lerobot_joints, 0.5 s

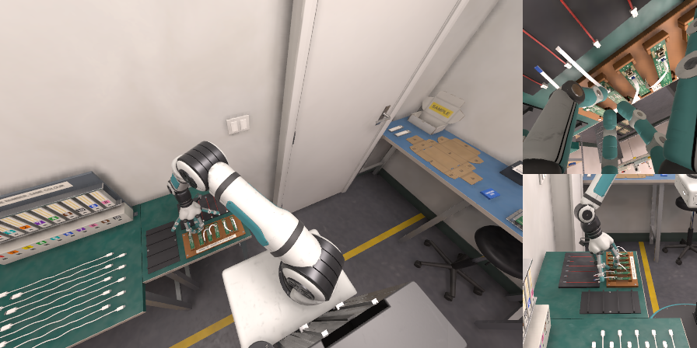R joints -30 61 82 14 58 -160, 477 300 857, -41 0 -91, -91 0 41, 20, tips 0 -18 146, 113 -37 129, 10 14 147, -11 15 147, -113 -36 129. Torso joints 790. Base. Camera 13 158 1731, 58 -26 -77, -40 -92 0
{"j1.pos": -30.0, "j2.pos": 61.5, "j3.pos": 82.5, "j4.pos": 13.8, "j5.pos": 58.2, "j6.pos": -160.0, "grip.pos": 12, "thumb_x.pos": 0.0, "thumb_y.pos": -18.1, "thumb_z.pos": 146.4, "index_x.pos": 113.3, "index_y.pos": -36.8, "index_z.pos": 128.8, "middle_x.pos": 10.5, "middle_y.pos": 14.1, "middle_z.pos": 146.8, "ring_x.pos": -10.7, "ring_y.pos": 14.5, "ring_z.pos": 146.8, "little_x.pos": -112.5, "little_y.pos": -36.5, "little_z.pos": 129.4, "t1.pos": 790.0, "forward.pos": 0.0, "left.pos": 0.0, "turn_left.pos": 0.0}

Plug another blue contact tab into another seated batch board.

{"j1.pos": -30.1, "j2.pos": 63.1, "j3.pos": 81.9, "j4.pos": 14.0, "j5.pos": 57.1, "j6.pos": -160.2, "grip.pos": 13, "thumb_x.pos": 0.0, "thumb_y.pos": -18.2, "thumb_z.pos": 146.4, "index_x.pos": 112.7, "index_y.pos": -36.5, "index_z.pos": 128.9, "middle_x.pos": 10.2, "middle_y.pos": 13.7, "middle_z.pos": 146.5, "ring_x.pos": -10.7, "ring_y.pos": 14.4, "ring_z.pos": 146.8, "little_x.pos": -112.8, "little_y.pos": -36.4, "little_z.pos": 129.2, "t1.pos": 790.0, "forward.pos": 0.0, "left.pos": -0.2, "turn_left.pos": 0.0}
